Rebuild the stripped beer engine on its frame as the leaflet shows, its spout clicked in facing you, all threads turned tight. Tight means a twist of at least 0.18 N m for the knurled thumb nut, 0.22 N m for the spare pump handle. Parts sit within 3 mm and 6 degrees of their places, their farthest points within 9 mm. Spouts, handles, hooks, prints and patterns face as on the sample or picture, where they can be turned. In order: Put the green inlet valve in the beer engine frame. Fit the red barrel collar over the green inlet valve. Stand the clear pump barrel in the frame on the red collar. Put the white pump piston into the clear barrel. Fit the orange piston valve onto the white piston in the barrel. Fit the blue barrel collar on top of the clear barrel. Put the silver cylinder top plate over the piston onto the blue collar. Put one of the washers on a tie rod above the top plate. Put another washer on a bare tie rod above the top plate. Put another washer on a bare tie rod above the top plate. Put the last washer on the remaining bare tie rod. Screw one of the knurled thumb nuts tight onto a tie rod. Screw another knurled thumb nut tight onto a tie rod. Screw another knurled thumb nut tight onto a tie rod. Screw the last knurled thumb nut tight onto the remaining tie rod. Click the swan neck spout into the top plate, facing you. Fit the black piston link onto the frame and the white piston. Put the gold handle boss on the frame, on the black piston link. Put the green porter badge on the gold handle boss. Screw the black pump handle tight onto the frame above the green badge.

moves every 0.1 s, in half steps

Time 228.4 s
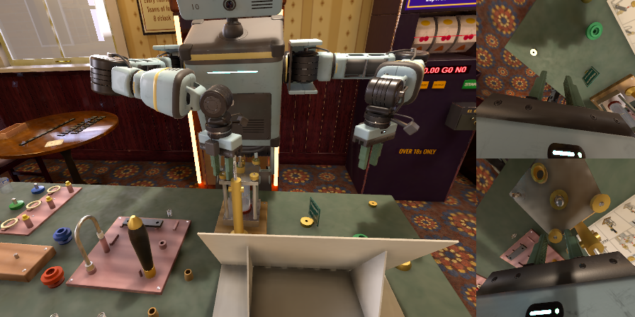C528 R485598406499600501588501453034e413529429 L594600416501600501411501455034e641540476

R500500500500404500500
R500500500500440500500
R500500500500478500500
hold
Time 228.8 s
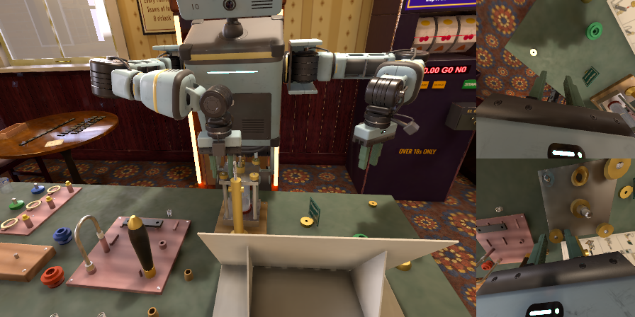C528 R485598406499600501600501498034e413531429 L594600416501600501411501455034e641540476

hold
R500500500500502500466
hold
hold
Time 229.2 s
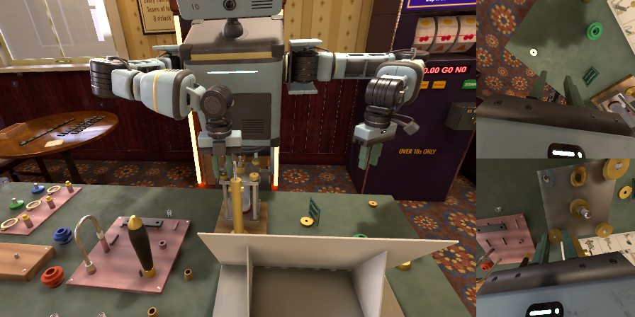C528 R485598406499600501600501497023e413531429 L594600416501600501411501455034e641540476

hold
R498500499500506500500
R498500499500544500500e502490501
R498500499500584500500
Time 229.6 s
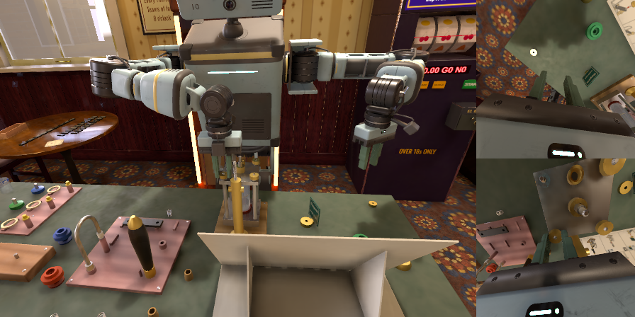C528 R485598406499600501600501491023e413530429 L594600416501600501411501455034e641540476

R498500499500602500500
R498500499500604500500
R498500499500604500500e504488501
R500500500500604500500
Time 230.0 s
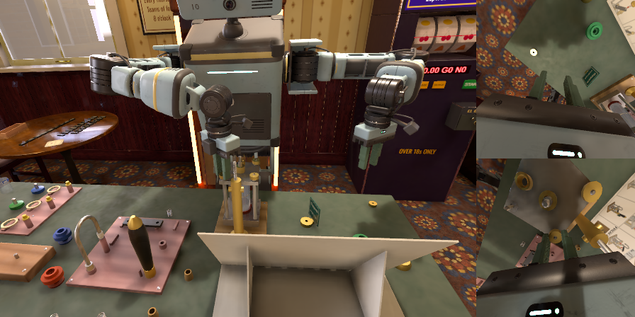C528 R485598406499600500559501419023e413528429 L594600416501600501411501455034e641540476

R500500500500604500500
R501500498500604500500e504484501
R501500498500604500500
R501500498500604500500
